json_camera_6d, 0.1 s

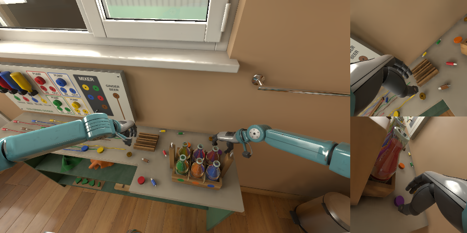R 234 163 682, 0 72 69, -74 -47 48, 45, tips 15 17 124, 21 77 126, 4 77 125. L -199 102 601, 0 72 69, -14 68 -72, 35, tips 15 -22 124, 21 -72 126, 4 -72 126. Base. Camera 640, 0 -72 -69
{"right": {"position": [0.234, 0.163, 0.682], "rotation": [-0.670, 0.510, -0.539, -0.742, -0.465, 0.483], "gripper": 0.045, "thumb": [0.015, 0.017, 0.124], "index": [0.021, 0.077, 0.126], "middle": [0.004, 0.077, 0.125]}, "left": {"position": [-0.199, 0.102, 0.601], "rotation": [0.990, 0.099, -0.104, -0.144, 0.683, -0.716], "gripper": 0.035, "thumb": [0.015, -0.022, 0.124], "index": [0.021, -0.072, 0.126], "middle": [0.004, -0.072, 0.126]}, "base": [0.000, 0.000, 0.000]}

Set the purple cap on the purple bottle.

{"right": {"position": [0.234, 0.177, 0.695], "rotation": [-0.670, 0.510, -0.539, -0.742, -0.465, 0.482], "gripper": 0.045, "thumb": [0.015, 0.017, 0.124], "index": [0.021, 0.077, 0.125], "middle": [0.004, 0.077, 0.125]}, "left": {"position": [-0.199, 0.102, 0.601], "rotation": [0.990, 0.099, -0.105, -0.144, 0.683, -0.716], "gripper": 0.035, "thumb": [0.015, -0.022, 0.124], "index": [0.021, -0.072, 0.126], "middle": [0.004, -0.073, 0.126]}, "base": [0.000, 0.000, 0.000]}
